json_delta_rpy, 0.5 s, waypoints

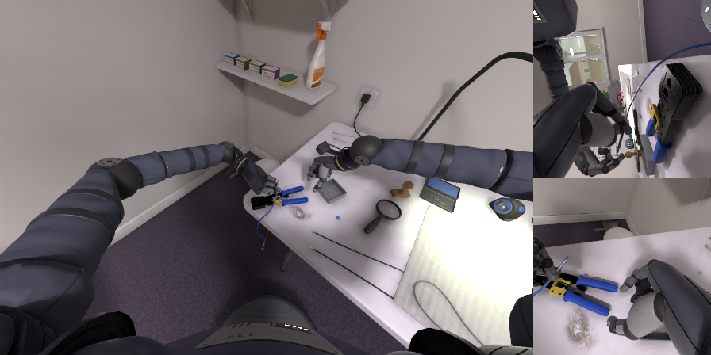R 521 -141 838, -24 27 -93, 96 17 -20, 26, tips 15 19 124, 15 77 125, 6 44 74, -10 40 67, -21 39 60. L 505 -18 813, 11 -84 -53, 96 23 -17, 0, tips 9 -53 119, 19 -38 120, 6 -46 62, -10 -43 56, -22 -42 51. Base. Head 2 50. Camera 128 3 1323, 65 3 -76, 4 -100 0

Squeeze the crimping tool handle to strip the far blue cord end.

{"right": {"position": {"x": -11.0, "y": -13.0, "z": 22.6}, "rotation": {"roll": 10.9, "pitch": 15.4, "yaw": -10.3}, "grip": 0.08, "thumb": {"thumb_x": 0.4, "thumb_y": 12.8, "thumb_z": -1.9}, "index": {"index_x": 1.1, "index_y": -16.0, "index_z": -1.9}, "middle": {"middle_x": 0.0, "middle_y": 0.0, "middle_z": -1.1}, "ring": {"ring_x": 0.0, "ring_y": 0.0, "ring_z": -2.0}, "little": {"little_x": 0.0, "little_y": 0.0, "little_z": -1.5}}, "left": {"position": {"x": -0.1, "y": -5.3, "z": 19.8}, "rotation": {"roll": 0.0, "pitch": 2.1, "yaw": -0.1}, "thumb": {"thumb_x": 7.8, "thumb_y": -3.3, "thumb_z": -0.4}, "index": {"index_x": 0.5, "index_y": 0.1, "index_z": 0.0}, "middle": {"middle_x": 0.0, "middle_y": 0.4, "middle_z": 0.1}, "ring": {"ring_x": 0.0, "ring_y": 0.6, "ring_z": 0.0}, "little": {"little_x": 0.3, "little_y": 0.0, "little_z": -0.1}}}
